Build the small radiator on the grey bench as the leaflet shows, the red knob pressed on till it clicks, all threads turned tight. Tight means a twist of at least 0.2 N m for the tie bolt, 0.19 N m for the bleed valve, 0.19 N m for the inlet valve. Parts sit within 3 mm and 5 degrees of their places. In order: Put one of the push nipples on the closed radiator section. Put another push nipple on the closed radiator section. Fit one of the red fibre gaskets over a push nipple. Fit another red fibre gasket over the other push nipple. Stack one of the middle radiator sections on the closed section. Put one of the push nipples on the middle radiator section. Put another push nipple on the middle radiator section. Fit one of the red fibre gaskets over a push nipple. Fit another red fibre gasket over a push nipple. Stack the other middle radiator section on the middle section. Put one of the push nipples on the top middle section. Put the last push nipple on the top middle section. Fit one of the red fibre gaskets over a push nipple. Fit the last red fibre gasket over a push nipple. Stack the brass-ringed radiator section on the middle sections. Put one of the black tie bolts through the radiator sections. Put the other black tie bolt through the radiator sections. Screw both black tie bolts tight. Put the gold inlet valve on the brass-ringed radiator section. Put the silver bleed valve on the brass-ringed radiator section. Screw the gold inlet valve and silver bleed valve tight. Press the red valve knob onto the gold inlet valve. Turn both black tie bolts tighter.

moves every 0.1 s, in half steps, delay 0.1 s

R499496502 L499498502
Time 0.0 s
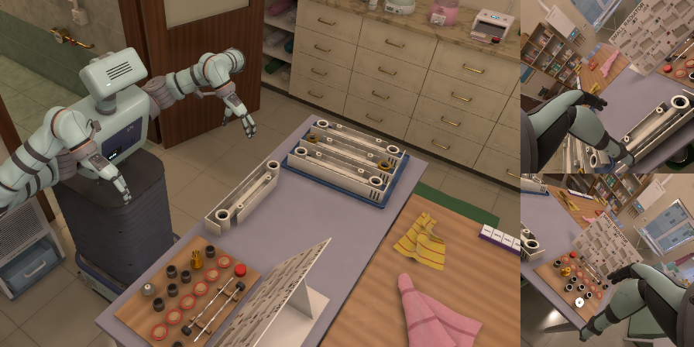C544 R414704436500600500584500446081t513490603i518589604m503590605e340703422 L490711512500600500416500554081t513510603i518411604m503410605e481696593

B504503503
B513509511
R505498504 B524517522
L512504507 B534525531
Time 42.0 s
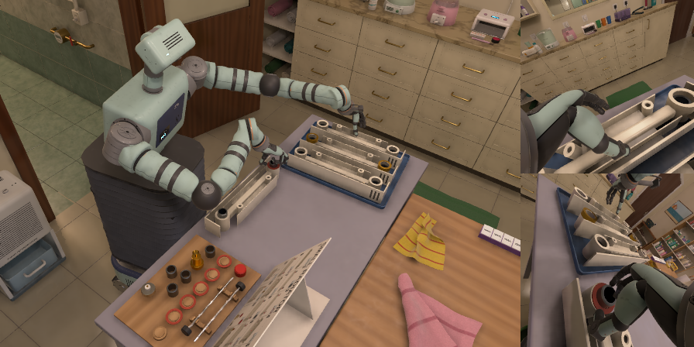C544 R522770537500600500600500508030t512509591i513569592m505536560e467739468 L608762585532590470450489414066t513500604i518421605m503421605e516733614

Rm500500501
hold
hold
R497498497
R495498496
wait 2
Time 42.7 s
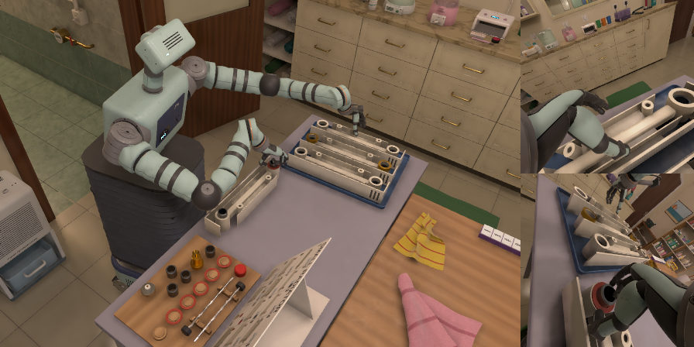C544 R522770537500600500600500508030t512509591i513569592m505536562e467739468 L608762585532590470450489414066t513500604i518421605m503421605e516733614

R498496499
hold
R496490499
R496482499
R496472499
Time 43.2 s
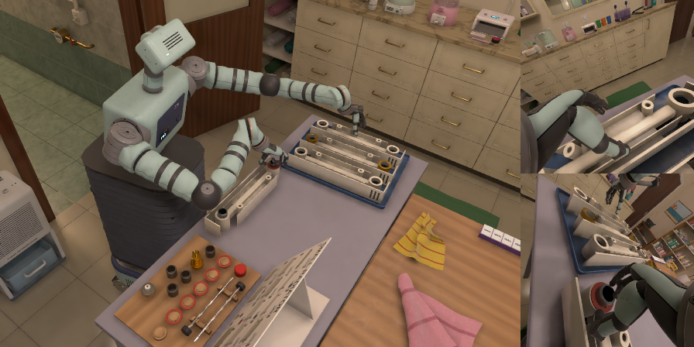C544 R522769536500600500600500508030t512509591i513569592m505536562e467739467 L608762585532590470450489414066t513500604i518421605m503421605e516733614

R498462499
R498466499
hold
hold
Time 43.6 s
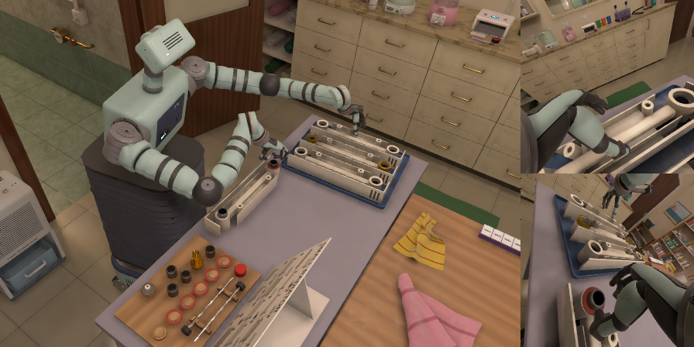C544 R522763536500600500600500508030t512509591i513569592m505536562e468735467 L608762585532590470450489414066t513500604i518421605m503421605e516733614

hold
R478496460500512500500
R459496419500524500500
R452498404500526500500
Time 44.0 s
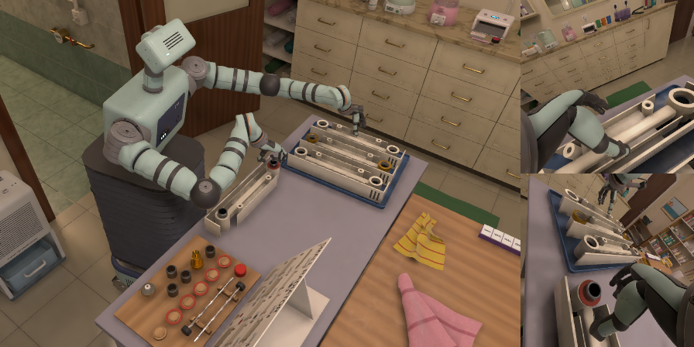C544 R519763531500600500600500501030t512509591i513569592m505536562e467734464 L608763586532590470450489414066t513500604i518421605m503421605e516733614

R452498404500528500500e453498430
R453498406500528500500
R455498407499528502500
R453496406499528502500
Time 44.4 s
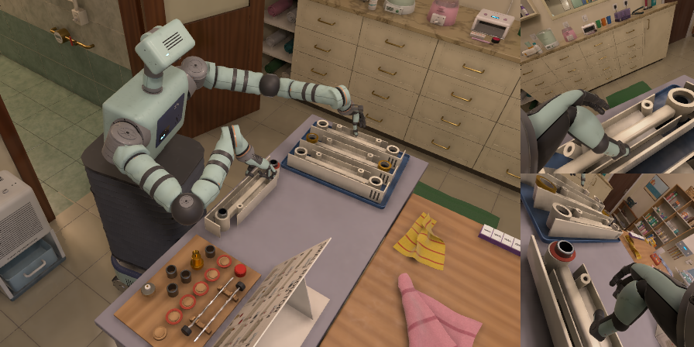C544 R509763510501600501598499481031t512509591i513569592m505536562e456733448 L608762585532590470450489414066t513500604i518421605m503421605e516733614

R454496405497528501500
R454498405497528501500
R453498406499530502500
R453498406500530500500e421486454
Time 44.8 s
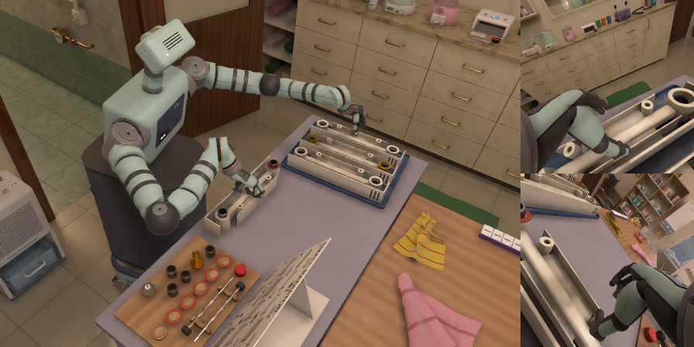C544 R499763489501600500592499460030t512509591i513569592m505536562e441728435 L608762585532590470450489414066t513500604i518421605m503421605e516733614

R453498406500528500500e416486461
R455498407499528502500e415478465
R455496407499528502500e416474474
R455498407499528502500
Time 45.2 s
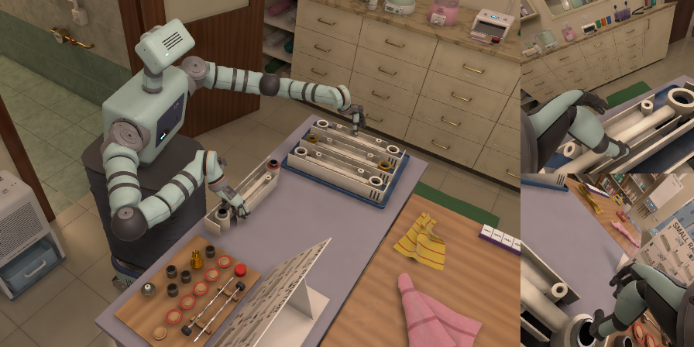C544 R489763468501600501581500441030t512509591i513569592m505536562e422723426 L608762585532590470450489414066t513500604i518421605m503421605e516733614

R455498407497528501500
R454498409498528499500
R454496409500528500500
R454496409499528502500
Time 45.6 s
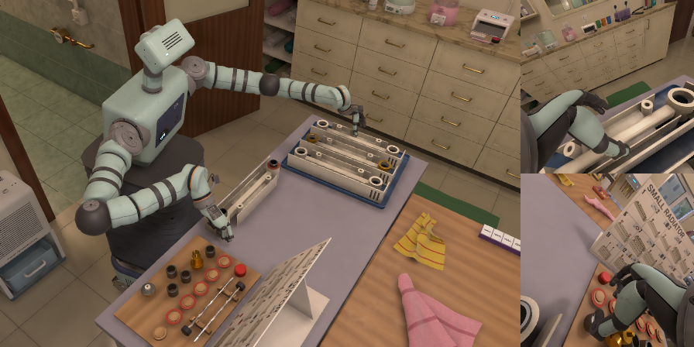C544 R479764447501600500566500425030t512509591i513569592m505536562e402714423 L608762585532590470450489414066t513500604i518421605m503421605e516733613

R456496410498528499500
R457498408498526499500
R455498407500528500500
R454496409500528500500
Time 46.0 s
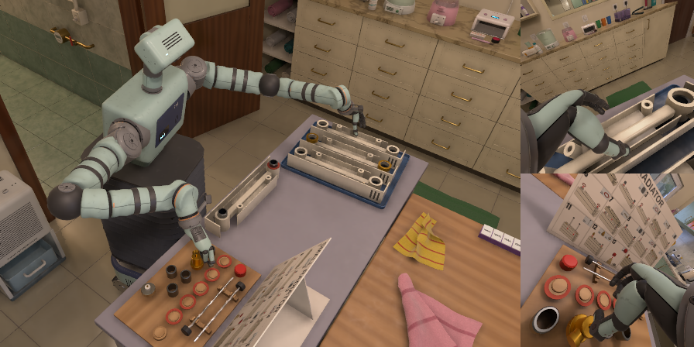C544 R469764426501600500549500413030t512509591i513569592m505536562e387703426 L608762585532590470450489414066t513500604i518421605m503421605e516733613

R455496412499528502500
R457500414497530501500
R457504414498532499500
R459514419498530499500
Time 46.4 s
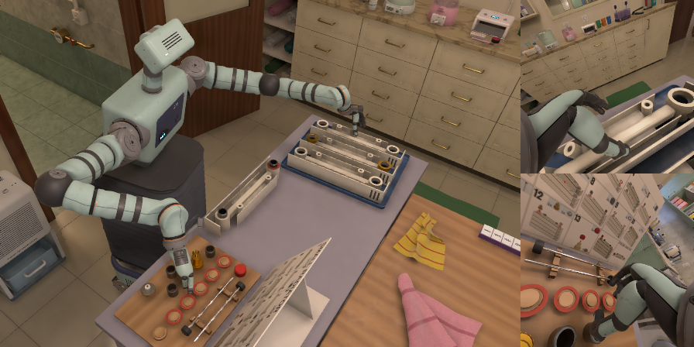C544 R459764406500600500528500404030t512509591i513569592m505536562e381696429 L608762585532590470450489414066t513500604i518421605m503421605e516733613

R463528427500526500500
R472542447500520500500
R484548469497516501500
R492530487
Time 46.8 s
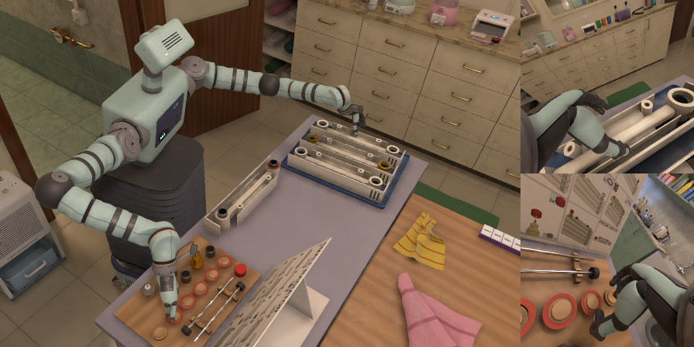C544 R452772392500600501510501401031t512509591i513569592m505536562e381697429 L608762585532590470450489414066t513500604i518421605m503421605e516733613

R496508499
hold
hold
hold
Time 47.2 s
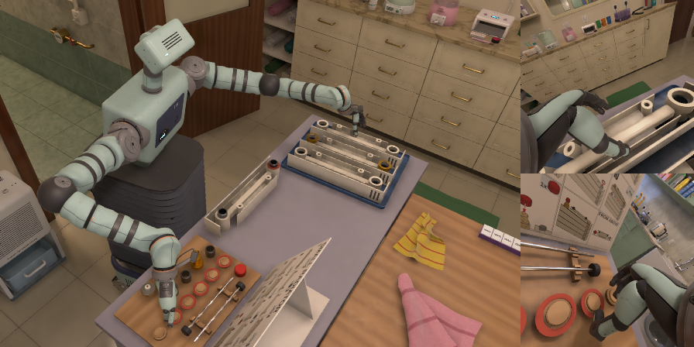C544 R451775390500600500508500400031t512509591i513569592m505536562e382699428 L608762585532590470450489414066t513500604i518421605m503421605e516733613

hold
R501496504
hold
hold
R499496504
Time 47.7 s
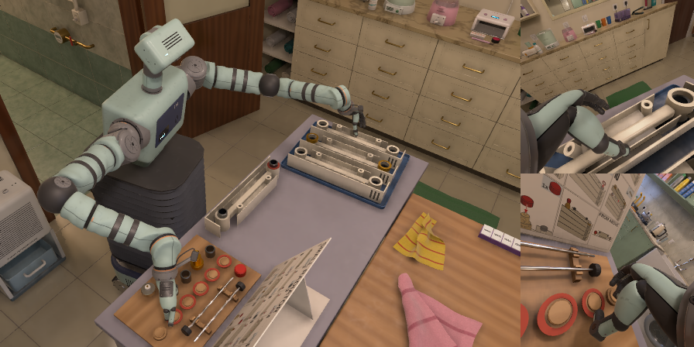C544 R452775391500600500508500400031t512509591i513569592m505536562e382699428 L608762585532590470450489414066t513500604i518421605m503421605e516733613

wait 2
R499500504
R498504506
R498510506
R499516504
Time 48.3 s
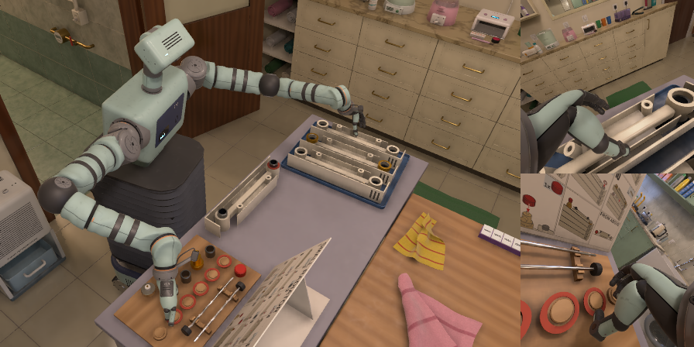C544 R452776391500600500508500400031t512509591i513569592m505536562e382700428 L608762585532590470450489414066t513500604i518421605m503421605e516733613

R497518501
R497518501
R499514502
R499508502
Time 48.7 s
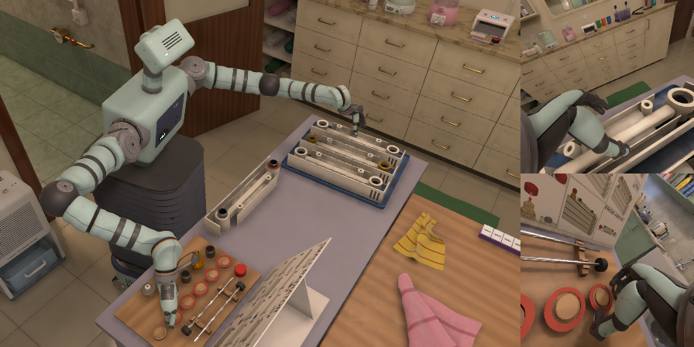C544 R452780391500600500508500400031t512509591i513569592m505536562e383702427 L608762585532590470450489414066t513500604i518421605m503421605e516733613

hold
hold
Rt500502500i500498500
Rt501508500i501493500
Rt501504500i500499499
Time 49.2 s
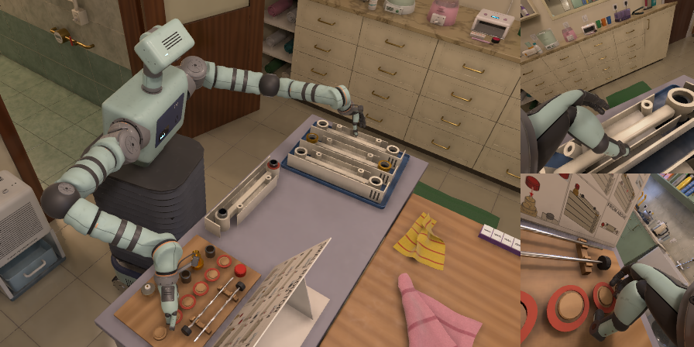C544 R452782391500600500508500400030t512510591i513569592m505536562e383703426 L608762585532590470450489414066t513500604i518421605m503421605e516733613

Rt501504499i501495499m500500499
Rm500500498
Rt500502499m500500497
Rt500503499i500496499
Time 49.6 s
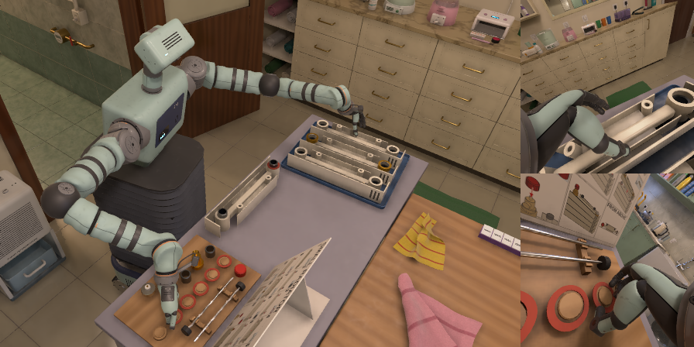C544 R452782391500600500508500400024t513514591i513565591m505536561e383703426 L608762585532590470450489414066t513500604i518421605m503421605e516733613

Rm500500498
Rm500500498
hold
R499496502
R499492502
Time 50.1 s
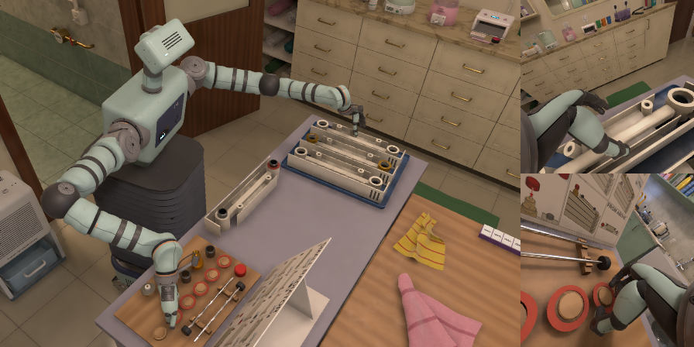C544 R452782391500600500508500400024t513514590i513565591m505537558e383703426 L608762585532590470450489414066t513500604i518421605m503421605e516733613

R497486501
R497482501
R499474504
R500464506500498500500
